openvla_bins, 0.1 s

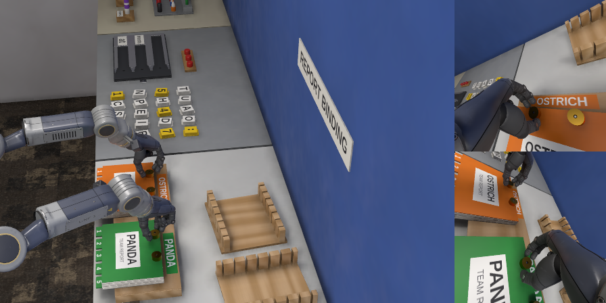R -187 204 1782, 1 82 57, 50 -50 71, 29, tips 15 25 124, 24 69 126, 7 69 125, -10 40 66, -21 39 59. L -223 53 1996, 1 82 58, -76 38 -52, 29, tips 15 -25 124, 24 -69 125, 6 -69 125, -10 -40 65, -21 -39 60. Base. Camera 2135, 0 -81 -58

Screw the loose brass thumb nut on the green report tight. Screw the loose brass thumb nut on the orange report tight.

128 127 128 128 97 106 77 128 128 128 128 128 128 128 128 128 128 128 128 128 128 128 128 127 128 127 97 107 76 128 128 128 128 128 128 128 128 128 128 128 128 128 128 128 128 128 128
